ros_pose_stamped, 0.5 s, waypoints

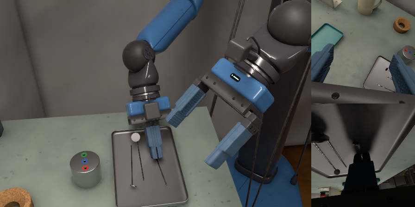R 517 -51 872, 37 53 -76, -81 58 0, 2. L 607 96 1079, 72 -26 -64, -34 -94 0, 94. Camera 940 288 1453, -61 -49 -63, -63 78 0
right_pose: {position: {x: 0.5171, y: -0.0505, z: 0.8722}, orientation: {x: -0.430, y: 0.834, z: 0.158, w: 0.306}}
right_gripper: {position: 0.0016}
left_pose: {position: {x: 0.6069, y: 0.0959, z: 1.0794}, orientation: {x: 0.893, y: -0.157, z: 0.416, w: 0.075}}
left_gripper: {position: 0.0940}

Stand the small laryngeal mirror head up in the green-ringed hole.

right_pose: {position: {x: 0.5174, y: -0.0506, z: 0.8937}, orientation: {x: -0.431, y: 0.835, z: 0.156, w: 0.305}}
right_gripper: {position: 0.0000}
left_pose: {position: {x: 0.6072, y: 0.0961, z: 1.0792}, orientation: {x: 0.893, y: -0.157, z: 0.416, w: 0.075}}
